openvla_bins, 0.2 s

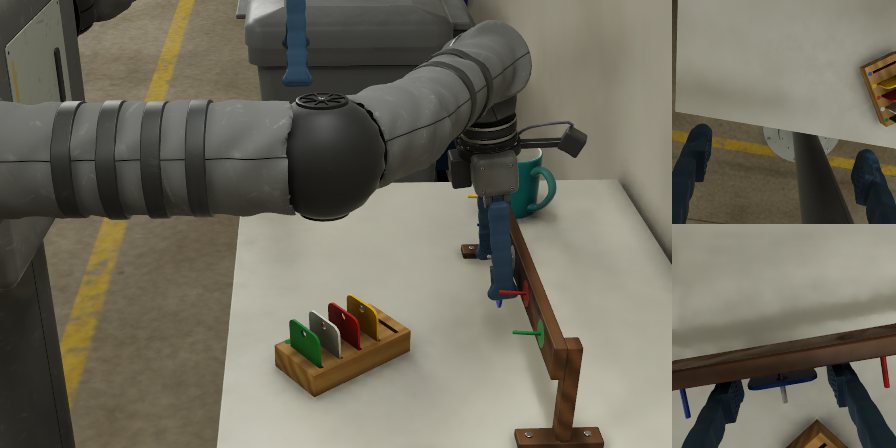R 189 50 1204, 13 87 47, 3 47 -88, 76. L -49 -206 1267, 0 88 48, 5 48 -88, 124. Camera 1566, 0 -88 -48

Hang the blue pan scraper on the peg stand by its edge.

128 128 128 128 128 128 155 128 128 128 128 128 128 255
